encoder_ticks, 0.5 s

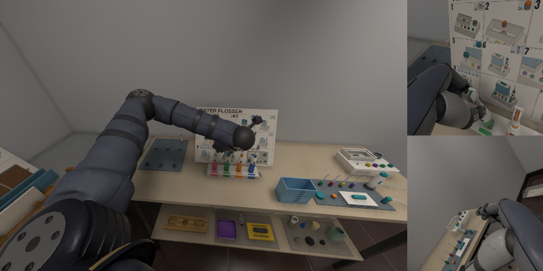R joints -36 32 77 129 99 -57 54, 337 -471 290, 71 67 -21, 69 -72 3, 96, tips 15 -12 123, 21 106 124, 4 106 125, -13 107 122, -28 104 102. L joints 104 40 -110 114 59 -99 156, 554 224 156, 38 -8 -92, -25 -97 -2, 0, tips 16 -36 125, 16 -55 126, 7 -44 64, -10 -42 57, -22 -41 51. Torso joints 639. Base. Head 36 36. Camera 119 50 567, 66 47 -59, 58 -81 0
1635,2407,2926,3520,3172,1403,2662,96,15,-12,123,21,106,124,4,106,125,-13,107,122,-28,104,102,3237,2504,800,3347,2722,917,3825,0,16,-36,125,16,-55,126,7,-44,64,-10,-42,57,-22,-41,51,639,0,0,2048,2453,2457

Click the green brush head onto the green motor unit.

1635,2414,2922,3522,3164,1407,2671,96,15,-12,123,21,106,124,4,106,125,-13,107,122,-28,104,102,3225,2499,778,3338,2714,938,3833,0,18,-67,110,22,-24,109,7,-45,64,-11,-43,57,-22,-41,51,638,0,0,2048,2452,2457
